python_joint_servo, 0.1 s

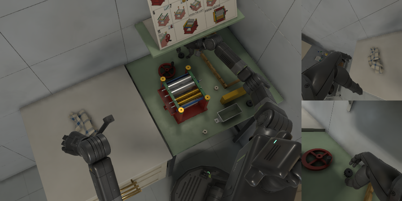R joints 18 51 8 66 63 -53 -11, 511 -594 47, 21 14 -97, 96 -24 17, 46, tips 15 17 124, 24 77 126, 6 77 126, -10 40 66, -22 39 59. L joints 89 22 -47 76 49 -102 36, 597 151 387, 0 0 -100, -100 0 0, 96, tips 15 12 123, 21 -106 124, 4 -106 125, -13 -107 122, -28 -104 102. Torso joints 381. Base. Camera 241 254 1329, 22 -36 -91, -89 -45 -3
right.servo_j([0.316, 0.882, 0.134, 1.158, 1.095, -0.918, -0.201])
right.gripper.move(0.046)
right.move_thumb(0.015, 0.017, 0.124)
right.move_index(0.024, 0.077, 0.126)
right.move_middle(0.006, 0.077, 0.126)
right.move_ring(-0.010, 0.040, 0.066)
right.move_little(-0.022, 0.039, 0.059)
left.servo_j([1.554, 0.379, -0.826, 1.320, 0.849, -1.785, 0.623])
left.gripper.move(0.096)
left.move_thumb(0.015, 0.012, 0.123)
left.move_index(0.021, -0.106, 0.124)
left.move_middle(0.004, -0.106, 0.125)
left.move_ring(-0.013, -0.107, 0.122)
left.move_little(-0.028, -0.104, 0.102)
torso.move(0.381)
base.move(0.000, 0.000, 0.000)

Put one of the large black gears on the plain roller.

right.servo_j([0.411, 0.870, 0.073, 1.070, 1.036, -0.921, -0.173])
right.move_thumb(0.015, 0.016, 0.124)
right.move_little(-0.021, 0.039, 0.059)
left.servo_j([1.554, 0.381, -0.825, 1.326, 0.851, -1.789, 0.625])
